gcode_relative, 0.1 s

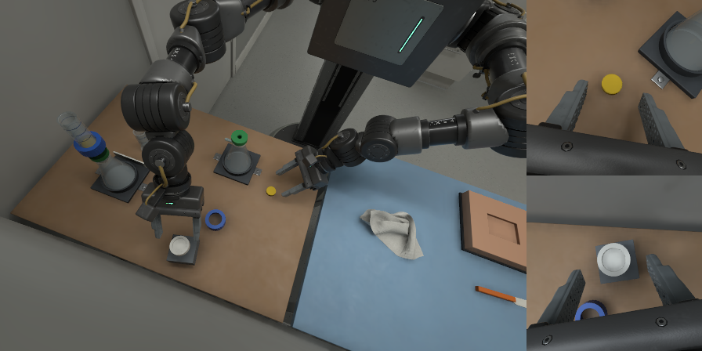R 790 -299 120, 48 15 -86, 28 -96 0, 72. L 543 -107 54, 35 -57 -74, -85 -52 -1, 60. Camera 873 -138 685, -46 -5 -89, -32 94 12

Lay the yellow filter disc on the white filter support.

T1 G91 G1 X4.2 Y1.3 Z-8.3
